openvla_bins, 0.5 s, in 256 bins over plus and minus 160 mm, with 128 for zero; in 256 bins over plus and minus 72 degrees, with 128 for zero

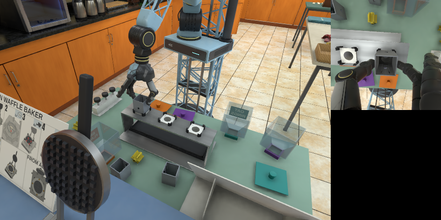R -112 -53 919, -7 85 52, -89 -29 36, 53, tips 0 -39 175, 30 108 171, 0 37 178, -30 95 176. Camera 732, 2 -79 -61

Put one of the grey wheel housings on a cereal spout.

128 115 118 128 128 128 105 128 120 129 128 129 127 128 139 129 128 131 126
